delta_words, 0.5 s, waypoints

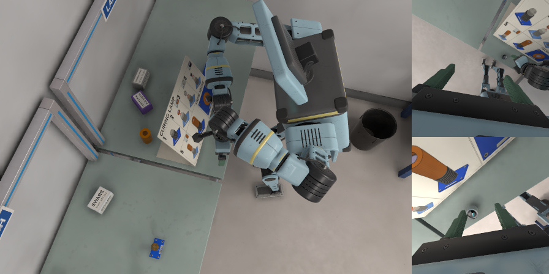R 64 1429 688, 2 100 0, 63 -1 78, 64. L 51 1122 451, 0 100 0, -1 0 100, 110. Base. Camera 1521, 0 92 40, 100 0 0

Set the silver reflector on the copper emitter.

R right 6 down 31 near 54 tipnear 1 cw 4 L right 0 tipaway 0 B500500500
